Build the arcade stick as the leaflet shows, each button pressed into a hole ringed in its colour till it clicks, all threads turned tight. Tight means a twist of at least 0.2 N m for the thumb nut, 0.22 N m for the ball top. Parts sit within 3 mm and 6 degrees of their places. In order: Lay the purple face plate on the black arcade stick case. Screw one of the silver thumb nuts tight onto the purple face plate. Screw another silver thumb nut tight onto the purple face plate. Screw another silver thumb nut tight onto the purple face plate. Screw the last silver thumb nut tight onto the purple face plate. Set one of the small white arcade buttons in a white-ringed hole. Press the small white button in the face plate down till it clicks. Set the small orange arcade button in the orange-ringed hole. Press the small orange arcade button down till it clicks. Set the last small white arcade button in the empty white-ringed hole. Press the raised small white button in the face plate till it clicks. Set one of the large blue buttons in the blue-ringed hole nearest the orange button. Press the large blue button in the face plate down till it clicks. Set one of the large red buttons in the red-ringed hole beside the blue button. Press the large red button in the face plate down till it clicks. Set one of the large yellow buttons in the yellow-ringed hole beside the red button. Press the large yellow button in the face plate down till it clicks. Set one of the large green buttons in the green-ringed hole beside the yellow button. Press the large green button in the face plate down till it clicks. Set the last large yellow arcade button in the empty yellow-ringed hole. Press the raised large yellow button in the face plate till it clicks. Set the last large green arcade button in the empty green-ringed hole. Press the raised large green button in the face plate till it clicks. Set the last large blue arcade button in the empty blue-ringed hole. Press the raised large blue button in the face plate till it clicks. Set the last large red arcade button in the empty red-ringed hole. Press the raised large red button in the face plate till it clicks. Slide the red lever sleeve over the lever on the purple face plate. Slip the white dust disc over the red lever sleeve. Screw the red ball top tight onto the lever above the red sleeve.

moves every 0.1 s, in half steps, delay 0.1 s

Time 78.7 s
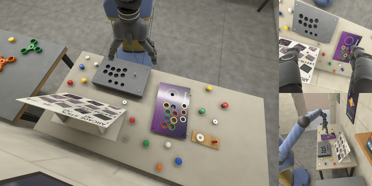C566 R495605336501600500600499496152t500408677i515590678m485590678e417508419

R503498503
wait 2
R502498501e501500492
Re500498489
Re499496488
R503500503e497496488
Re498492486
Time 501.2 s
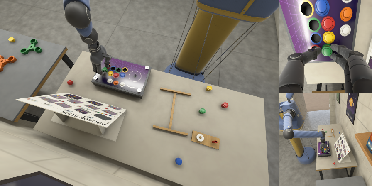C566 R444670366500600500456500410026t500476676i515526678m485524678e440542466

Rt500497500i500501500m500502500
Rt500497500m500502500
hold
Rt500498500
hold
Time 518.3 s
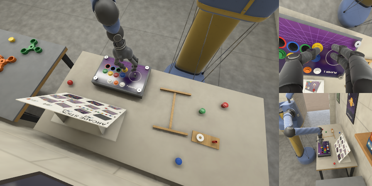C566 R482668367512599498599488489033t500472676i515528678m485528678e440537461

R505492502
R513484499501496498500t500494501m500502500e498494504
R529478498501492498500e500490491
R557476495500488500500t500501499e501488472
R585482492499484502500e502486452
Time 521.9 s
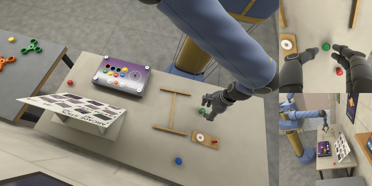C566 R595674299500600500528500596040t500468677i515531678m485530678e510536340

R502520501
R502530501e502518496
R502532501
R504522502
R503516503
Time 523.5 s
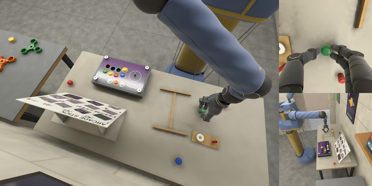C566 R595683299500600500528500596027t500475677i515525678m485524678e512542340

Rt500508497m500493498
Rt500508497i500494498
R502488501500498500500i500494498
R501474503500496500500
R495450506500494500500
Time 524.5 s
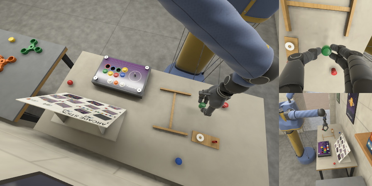C566 R585664306500600499519501598024t500477676i515524678m485523678e497526350

R394484575502488501500e407478581
R393492577502486501500e409482586
R395498578502486501500e411488592
R395498578502486501500e411492601
R393498577502486501500e415494607
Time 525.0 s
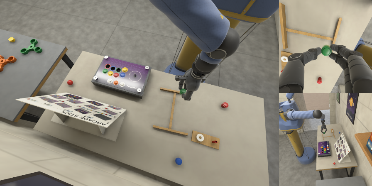C566 R557661326500600499507501600024t500477676i515524678m485523678e473521374

R393498577502486501500e419496613
R393496577502484501500e422496621
R395498578502484501500e429500624
R396498576502486501500e432500632
R394498575502486501500e438502639
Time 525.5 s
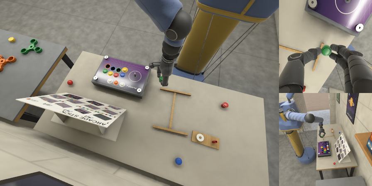C566 R528661346500600499493501600024t500477676i515524678m485523678e453520406

R396498576502488501500e445506642
R396496576502488501500e456510642
R394496575501488503500e463512646
R393498577501490503500e471516649
R393496573500492500500e480520649
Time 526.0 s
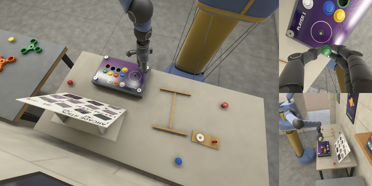C566 R499661366500600500482500598024t500477676i515524678m485523678e442522445

R396498565500492500500
R403498551501494503500e493546619
R412498531501494503500e497560595
R429498501e499552546
R447498472e499530497
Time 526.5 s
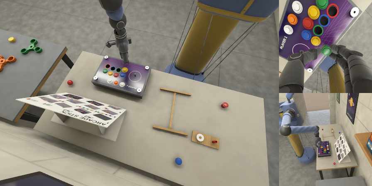C566 R473661379501600499476501597024t500477676i515524678m485523678e440533473

R466498448
R480502441
R490508454
R494514473
R498512490
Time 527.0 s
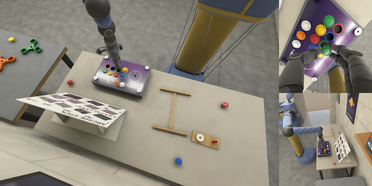C566 R466663368501600500476500597024t500477676i515524678m485523678e440534463

R501508498
hold
hold
hold
hold
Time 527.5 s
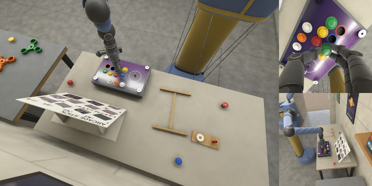C566 R465665367500600500476500597024t500477676i515524678m485523678e440534462

hold
R504500500
R504504500
R504506500
R503504499
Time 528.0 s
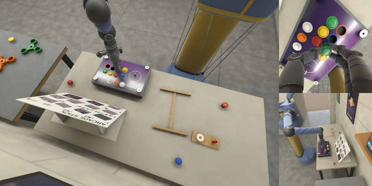C566 R465667366500600500476500597024t500477676i515524678m485523678e440535461

hold
R504498502
hold
hold
hold
R501498503
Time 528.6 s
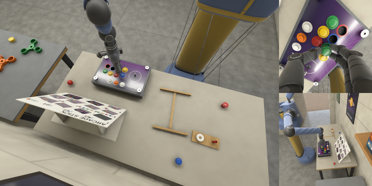C566 R466667366500600500476500597024t500477676i515524678m485523678e440535461

R501500503
R503502503
R503504503
R504506502
R502504501t500507498i500493498m500493498
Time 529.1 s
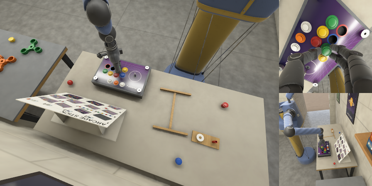C566 R465669367500600500476500597024t500477676i515524678m485523678e440535461

R502504501
R502504501
hold
R502496501
R502494501
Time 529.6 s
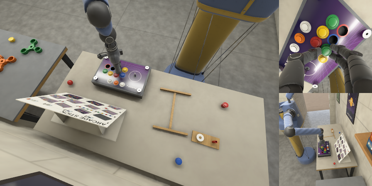C566 R465670367500600500476500597024t500476676i515523678m485522678e440536461

hold
hold
hold
hold
Rt500504499i500497499m500497499
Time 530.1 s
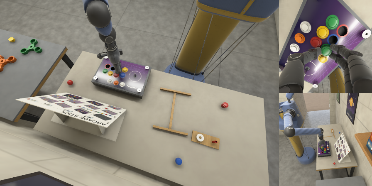C566 R465669367500600500476500597024t500476676i515523678m485522678e440536461

Rt500499500i500499500m500499500
Rt500499500i500502500m500502500
Rt500498500i500503500m500503500
Rt500497500i500504500m500504500
Ri500503500m500503500
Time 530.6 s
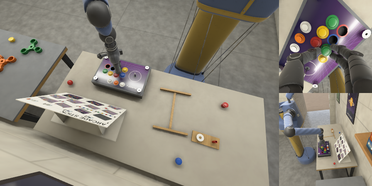C566 R465669367500600500476500597030t500473677i515526678m485525678e440536461

Rt500498500m500503500
hold
R504494502t500499500
R504490502
R501484507502500501500
R499482517504500502500
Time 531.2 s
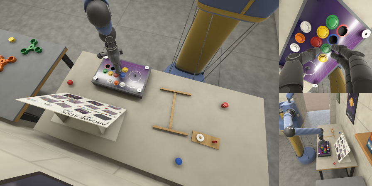C566 R465668367500600500476500597034t500471677i515528678m485528678e440535461

R496486524507500503500
R495492531510500502500
R495498526512500503500
R497504516514500504500
R501508507512500503500
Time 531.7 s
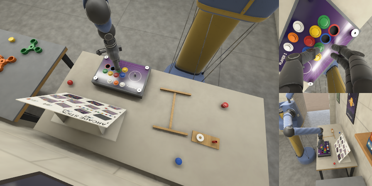C566 R464667373498600506476494597035t500471677i515528678m485528678e440535462

R504508502510500502500
R504506502507500503500
R503508503
hold
Rt500498501
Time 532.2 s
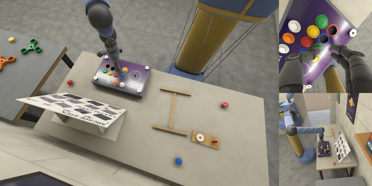C566 R464668373496599512476487596034t500472676i515528678m485528678e440534455

hold
hold
R502496505t500495501i500503500m500503500
R504484502t500494501
R512470488m500502500
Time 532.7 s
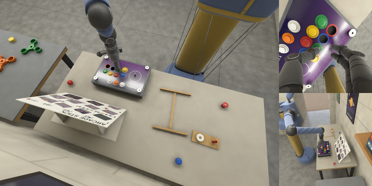C566 R463667373496599513476487596040t500467677i515530678m485530678e440534455

R524462467t500500499
R542466440500498500500e507482435
R555476417t500502500e511480411
R564486401498498499500e518486392
R569492395498498499500e522494387
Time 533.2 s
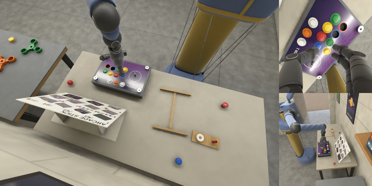C566 R474660356496599512475487596040t500468677i515531678m485531678e443530437

R572496394498496499500e527498385
R572498394496496498500e531506391
R572496394e537500392
R572496394496496500500
R572496394496496500500
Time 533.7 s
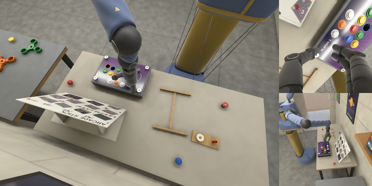C566 R492660328497599511472489595040t500468677i515531678m485531678e452529406

R572496394494496499500
R572498394495496498500
R570496393495496498500e558506405
R570496393496496500500
R572498392496496500500
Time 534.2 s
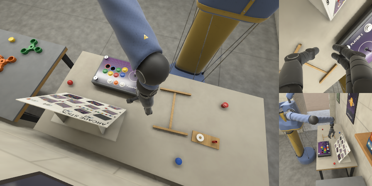C566 R508660302498600508468492595040t500468677i515531678m485531678e463530385

R574498393494496499500
R572496394494496499500
R570496393494496499500
R572498392494494499500
R572498394e591516420
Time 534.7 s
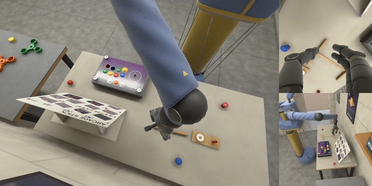C566 R529660270499600504464495593040t500468677i515531678m485531678e487534358

R570498393496496500500e596514422
R570500393496496500500e604518424
R568506397496496500500e607526427
R564514406496498500500e608536434
R554528419496498500500e601544445
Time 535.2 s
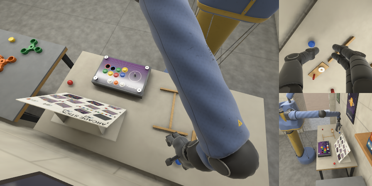C566 R546662242500600503461497592040t500468677i515531678m485531678e514538338

R539538443496498500500e582544460
R523540464496498500500
R510534483496498500500
R505534498
R499520502
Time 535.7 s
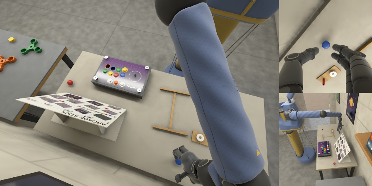C566 R552672233500600501460499592040t500468677i515531678m485531678e527546332

R501510503
R501502503
hold
hold
hold
hold
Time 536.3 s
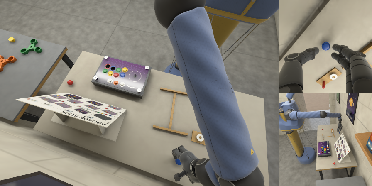C566 R552674233500600500460500591040t500468677i515531678m485531678e527547332

hold
R501498503
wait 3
R499504502
R500514500
R500526500
R502530501
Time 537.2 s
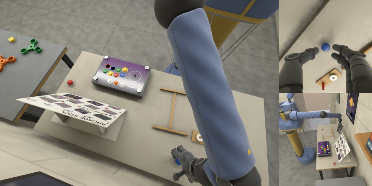C566 R551676233500600500460500592040t500468677i515531678m485531678e528550332

R502526501
R504518502
R502510501
R502504501
hold
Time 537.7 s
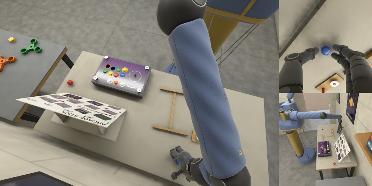C566 R551682233500600500460500591040t500468677i515531678m485531678e529553332

R503498503
hold
hold
Rt500505500i500496500m500495500
Rt500511500i500489500m500489500
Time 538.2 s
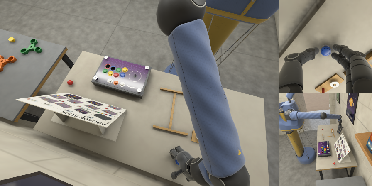C566 R551682233500600500460500592039t500468677i515531678m485530678e529553332

Rt500503499i500498499m500497499
Rt500503500i500498500m500497500
Rt500503499i500499500
Rt500506498i500495499m500495499
Rt500508498i500493499m500493498
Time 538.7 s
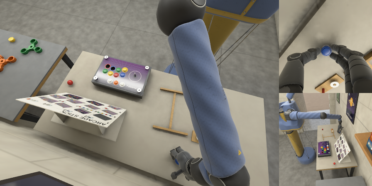C566 R551682233500600500460500592026t500476677i515525678m485524678e529553332

Rt500508498m500493498
R502496501
R502486501i500494498
R501472503
R498448510
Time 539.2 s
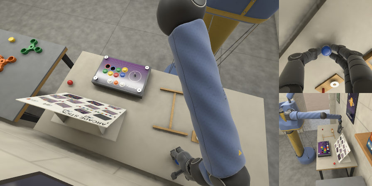C566 R551681233500600500460500592024t500477676i515524678m485523678e528552332

R491430520
R473422541
R459426563
R445446585
R434466600
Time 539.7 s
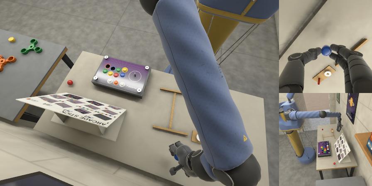C566 R546665240499600499460500592024t500477676i515524678m485523678e514540338

R426482607
R428492608
R428498608e405488580
R428498608
R428498608
